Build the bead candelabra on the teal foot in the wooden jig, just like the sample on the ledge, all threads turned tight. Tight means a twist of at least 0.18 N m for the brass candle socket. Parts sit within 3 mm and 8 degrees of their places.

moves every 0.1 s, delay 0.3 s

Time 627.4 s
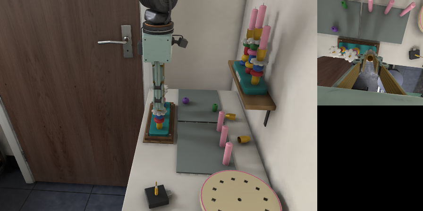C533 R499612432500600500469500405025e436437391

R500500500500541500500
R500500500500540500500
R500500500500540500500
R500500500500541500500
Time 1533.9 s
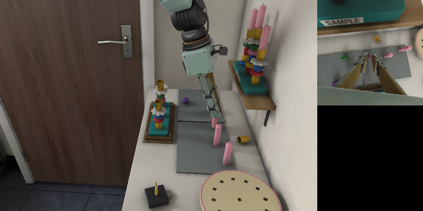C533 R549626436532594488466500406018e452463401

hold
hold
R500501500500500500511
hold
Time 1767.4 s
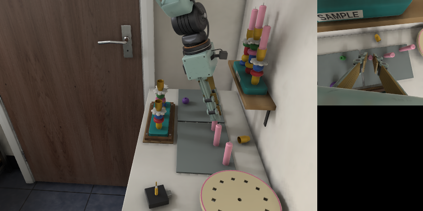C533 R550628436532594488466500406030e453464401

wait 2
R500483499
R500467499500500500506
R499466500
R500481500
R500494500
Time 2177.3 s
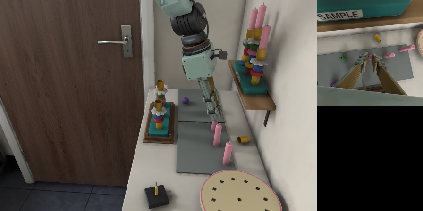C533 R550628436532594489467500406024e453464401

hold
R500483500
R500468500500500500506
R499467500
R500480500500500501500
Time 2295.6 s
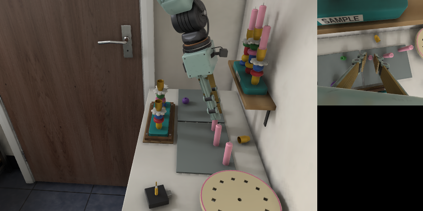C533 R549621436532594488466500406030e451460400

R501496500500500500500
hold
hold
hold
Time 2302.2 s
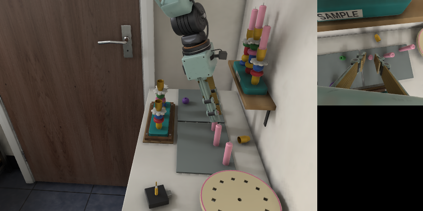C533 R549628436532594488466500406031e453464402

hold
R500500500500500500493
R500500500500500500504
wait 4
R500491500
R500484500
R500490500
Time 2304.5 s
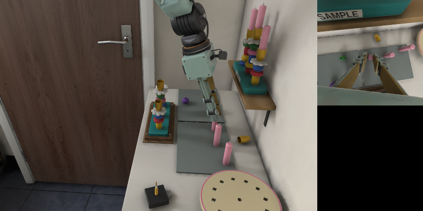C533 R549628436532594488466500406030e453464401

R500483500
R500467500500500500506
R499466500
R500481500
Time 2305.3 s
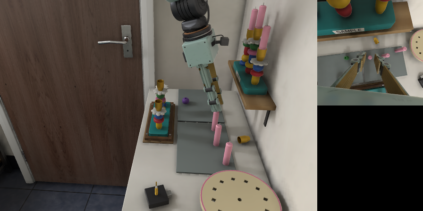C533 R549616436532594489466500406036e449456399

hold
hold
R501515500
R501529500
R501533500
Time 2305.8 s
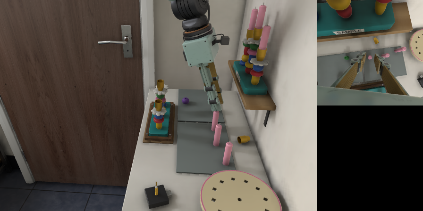C533 R549616436532594489466500406036e449456399

R499522499
R499510500
R500504500
hold
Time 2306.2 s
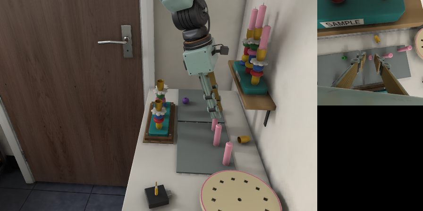C533 R550626436532594488466500406036e453463401

R500500500500500500478
hold
hold
hold
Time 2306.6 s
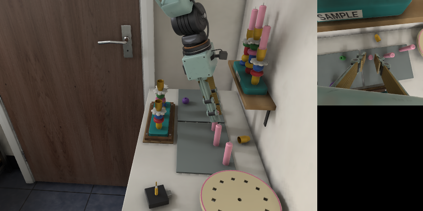C533 R550628436532594489467500406036e453464401

hold
hold
hold
R500500500500500500493
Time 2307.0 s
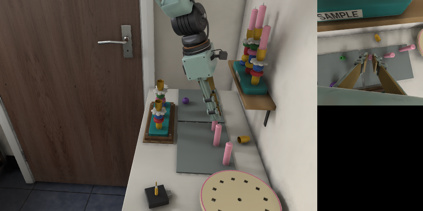C533 R550628436532594489467500406019e453464401

R500500500500500500504
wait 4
R500490500
R500484500
R499490500
R501505500
R501511500
R500510500
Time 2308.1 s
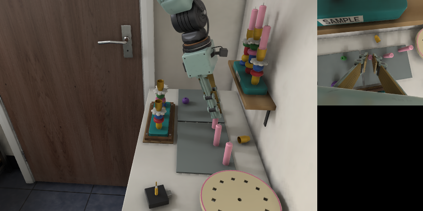C533 R549624436532594489467500406019e451461400

R500506500
R500503500
hold
hold
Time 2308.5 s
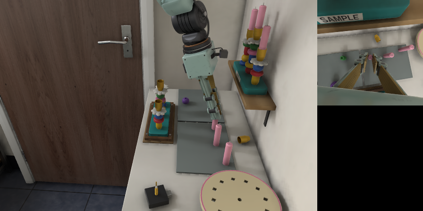C533 R550628436532594488467500406019e453464401

R500500500500500500511
hold
hold
hold
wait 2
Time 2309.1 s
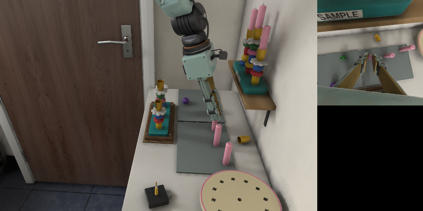C533 R550628436532594489467500406019e453464401

hold
hold
hold
hold
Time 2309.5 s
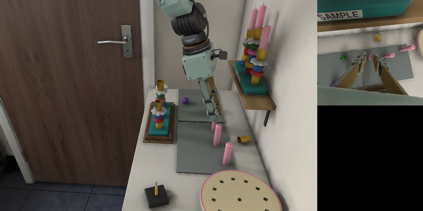C533 R550628436532594489467500406030e453464401

hold
hold
hold
hold
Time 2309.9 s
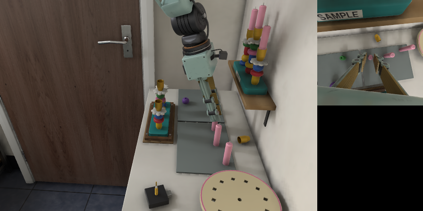C533 R550628436532594489467500406030e453464401

hold
hold
R500483500
R500467500500500500506
R499466500
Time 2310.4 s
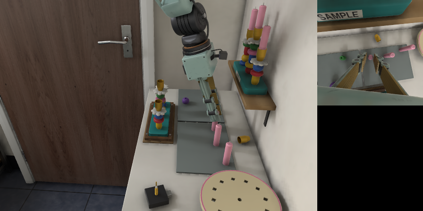C533 R550628436532594489467500406030e453464401

R500480500
R500494499
R500497499
hold
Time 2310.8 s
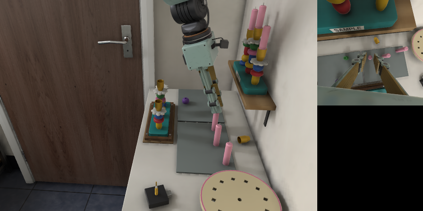C533 R549617436532594489467500406036e449457399

hold
hold
hold
R500515501
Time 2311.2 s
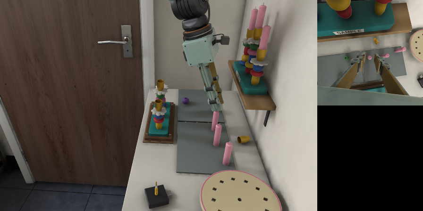C533 R549616436532594489467500406036e449456399

R501530501
R501533500
R500522499
R500509500
R500505500
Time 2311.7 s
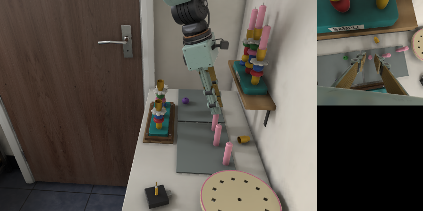C533 R550624436532594488467500406036e452462401

hold
R499499500500500500478
hold
R500500500
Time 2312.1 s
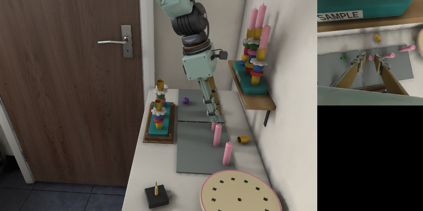C533 R550628436532594488467500406036e453464401

hold
hold
hold
hold
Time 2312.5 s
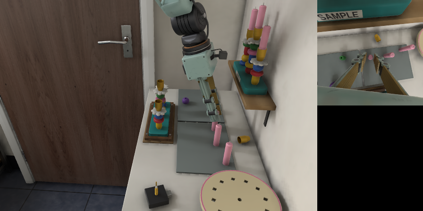C533 R550628436532594488467500406019e453464401

R500500500500500500493
R500500500500500500504
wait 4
R500491500
R500484500
R499490500
R500504500
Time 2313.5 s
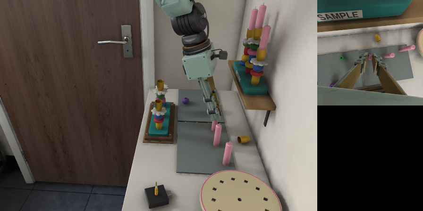C533 R550627436532594488467500406018e452463401

R501511500
R500510500
R500506501
R500503500
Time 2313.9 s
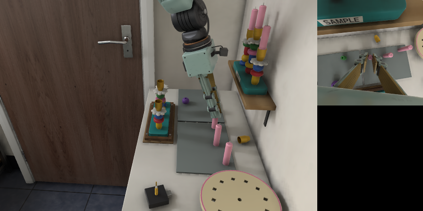C533 R550626436532594488466500406018e452463401

hold
R500500500
R500500500500500500511
hold
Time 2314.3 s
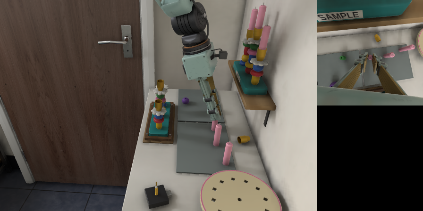C533 R550628436532594488467500406018e453464401

hold
hold
hold
hold
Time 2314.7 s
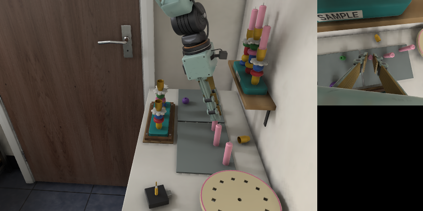C533 R550628436532594489467500406030e453464401

hold
hold
hold
hold
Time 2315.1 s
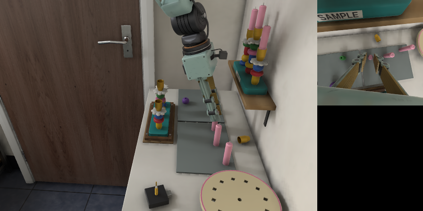C533 R550628436532594488467500406030e453464401

R500483500
R500468500500500500506
R499467500
R500481501
R500493500
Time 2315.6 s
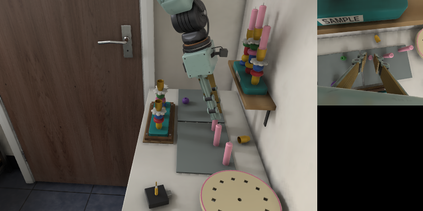C533 R549621436533594489467500406030e451460400

hold
hold
hold
hold
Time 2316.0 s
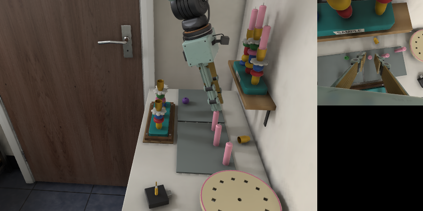C533 R549616436532594489467500406036e449456399

hold
R500515500
R500530500
R501533500
R500522500
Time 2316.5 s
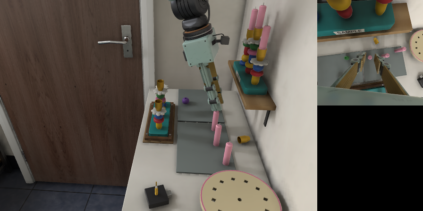C533 R549617436532594489467500406036e449458399

R500510500
hold
hold
R500499500500500500478
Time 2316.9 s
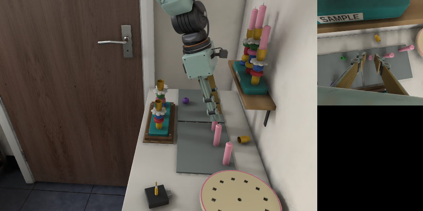C533 R550628436532594488467500406036e453464401

R500500500
hold
hold
hold
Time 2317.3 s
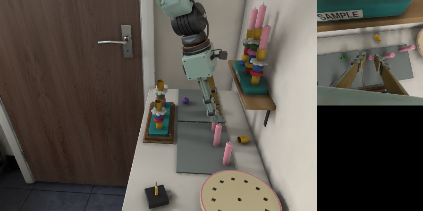C533 R550628436532594488467500406032e453464401

hold
R500500500500500500493
R500500500500500500504
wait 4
R500491500
R500484500
R499490500
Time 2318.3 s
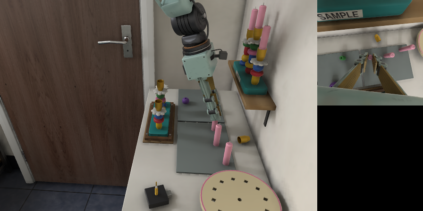C533 R550628436532594488467500406018e453464401

R501504500
R501512500
R500510500
R500506501
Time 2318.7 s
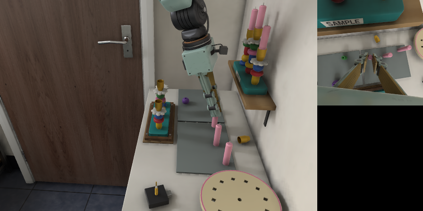C533 R550625436532594488467500406018e452462401

hold
hold
hold
R500500499500500500511
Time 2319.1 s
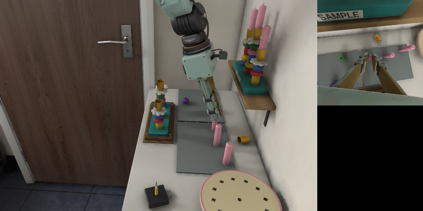C533 R550628436532594488467500406018e453464402

hold
R500500500
hold
hold
hold
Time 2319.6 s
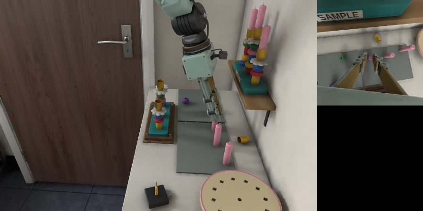C533 R550628436532594488467500406030e453464401

hold
hold
hold
hold
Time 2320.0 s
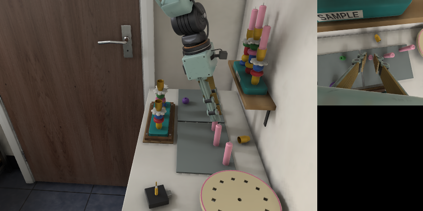C533 R550628436532594488467500406030e453464401

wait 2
R500483500
R500468500500500500506
R499466500
R500480500
R500493499
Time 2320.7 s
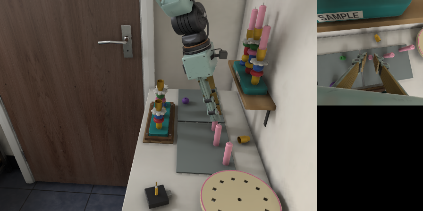C533 R550624436533594488467500406030e451460400

hold
hold
hold
hold
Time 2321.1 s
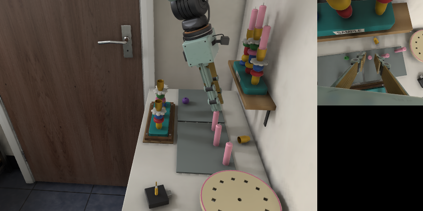C533 R549616436532594488467500406036e449456399

hold
R500515501
R500530501
R501533500
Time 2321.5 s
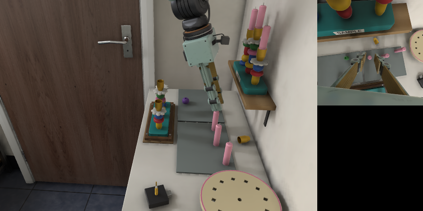C533 R550616436532594488467500406036e449457399

R500522499
R499510500
hold
hold
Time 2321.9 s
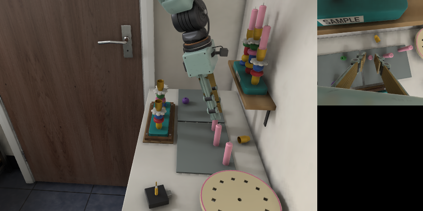C533 R550627436532594488466499406036e453464401

R500499500501500500478
hold
hold
hold
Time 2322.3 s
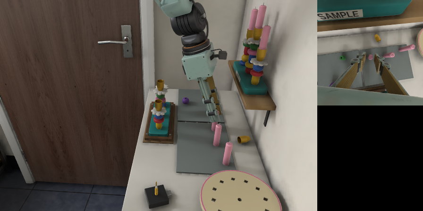C533 R549628436532594489467500406036e453464401

hold
hold
R500500500500500500493
R500500500500500500504
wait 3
